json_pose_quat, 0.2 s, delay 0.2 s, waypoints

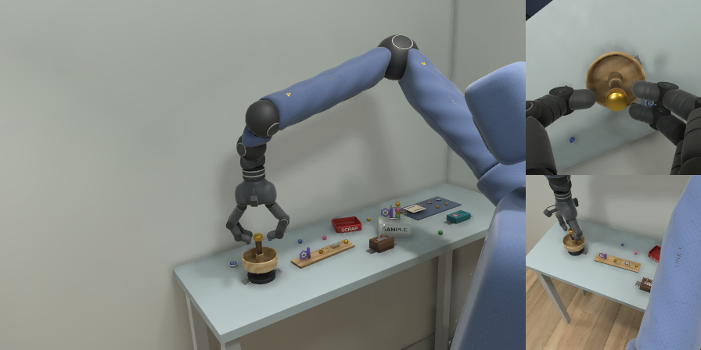R 703 17 968, 0 1 -100, 79 61 0, 40, tips 0 -32 158, 15 31 160, -15 31 160. Camera -82 794 1505, 66 -68 -30, -73 -67 -8
{"arm": {"position": [0.703, 0.017, 0.968], "rotation": [0.001, -0.443, -0.897, -0.003], "gripper": 0.040, "thumb": [0.000, -0.032, 0.158], "index": [0.015, 0.031, 0.160], "middle": [-0.015, 0.031, 0.160]}}

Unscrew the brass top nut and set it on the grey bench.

{"arm": {"position": [0.703, 0.017, 0.964], "gripper": 0.034, "thumb": [0.000, -0.026, 0.158], "index": [0.015, 0.026, 0.160], "middle": [-0.015, 0.026, 0.160]}}
